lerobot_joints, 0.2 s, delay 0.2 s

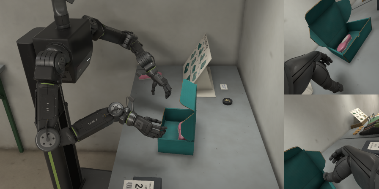R joints 2 43 -27 124 -20 -55 138, 526 -219 177, 77 50 -40, 55 -84 0, 38, tips 13 14 104, 18 65 106, 3 65 106, -10 65 102, -23 67 92. L joints 44 48 -66 121 32 -66 53, 469 118 116, -1 -5 -100, -95 31 -1, 66, tips 13 0 105, 18 -78 105, 4 -79 105, -11 -79 102, -23 -80 90. Torso joints 832. Base. Camera 686 -1255 990, -19 83 -53, 98 19 -5
{"right_j1.pos": 1.5, "right_j2.pos": 42.5, "right_j3.pos": -26.8, "right_j4.pos": 123.8, "right_j5.pos": -19.9, "right_j6.pos": -55.1, "right_j7.pos": 137.9, "right_grip.pos": 47, "right_thumb_x.pos": 12.6, "right_thumb_y.pos": 14.3, "right_thumb_z.pos": 104.1, "right_index_x.pos": 17.8, "right_index_y.pos": 64.7, "right_index_z.pos": 105.6, "right_middle_x.pos": 2.8, "right_middle_y.pos": 64.5, "right_middle_z.pos": 105.8, "right_ring_x.pos": -10.2, "right_ring_y.pos": 65.1, "right_ring_z.pos": 102.4, "right_little_x.pos": -23.4, "right_little_y.pos": 66.7, "right_little_z.pos": 92.0, "left_j1.pos": 44.1, "left_j2.pos": 48.5, "left_j3.pos": -66.5, "left_j4.pos": 120.6, "left_j5.pos": 31.5, "left_j6.pos": -66.3, "left_j7.pos": 53.0, "left_grip.pos": 82, "left_thumb_x.pos": 12.6, "left_thumb_y.pos": -0.1, "left_thumb_z.pos": 104.6, "left_index_x.pos": 17.6, "left_index_y.pos": -78.1, "left_index_z.pos": 105.0, "left_middle_x.pos": 3.6, "left_middle_y.pos": -78.8, "left_middle_z.pos": 105.0, "left_ring_x.pos": -10.8, "left_ring_y.pos": -79.0, "left_ring_z.pos": 101.8, "left_little_x.pos": -23.4, "left_little_y.pos": -79.9, "left_little_z.pos": 89.9, "t1.pos": 832.2, "forward.pos": 0.0, "left.pos": 0.0, "turn_left.pos": 0.0}

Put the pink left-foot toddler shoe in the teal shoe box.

{"right_j1.pos": 1.6, "right_j2.pos": 42.5, "right_j3.pos": -26.8, "right_j4.pos": 123.8, "right_j5.pos": -19.9, "right_j6.pos": -55.2, "right_j7.pos": 137.8, "right_grip.pos": 47, "right_thumb_x.pos": 12.5, "right_thumb_y.pos": 14.1, "right_thumb_z.pos": 104.1, "right_index_x.pos": 17.8, "right_index_y.pos": 64.6, "right_index_z.pos": 105.7, "right_middle_x.pos": 2.8, "right_middle_y.pos": 64.5, "right_middle_z.pos": 105.8, "right_ring_x.pos": -10.5, "right_ring_y.pos": 65.7, "right_ring_z.pos": 102.5, "right_little_x.pos": -22.6, "right_little_y.pos": 67.2, "right_little_z.pos": 91.9, "left_j1.pos": 43.4, "left_j2.pos": 67.9, "left_j3.pos": -66.4, "left_j4.pos": 120.0, "left_j5.pos": 56.7, "left_j6.pos": -51.5, "left_j7.pos": 26.9, "left_grip.pos": 82, "left_thumb_x.pos": 12.8, "left_thumb_y.pos": 0.4, "left_thumb_z.pos": 104.5, "left_index_x.pos": 17.6, "left_index_y.pos": -77.5, "left_index_z.pos": 105.0, "left_middle_x.pos": 3.6, "left_middle_y.pos": -78.2, "left_middle_z.pos": 105.0, "left_ring_x.pos": -10.8, "left_ring_y.pos": -78.4, "left_ring_z.pos": 101.8, "left_little_x.pos": -23.4, "left_little_y.pos": -79.1, "left_little_z.pos": 90.5, "t1.pos": 832.2, "forward.pos": 0.0, "left.pos": 0.0, "turn_left.pos": 0.0}
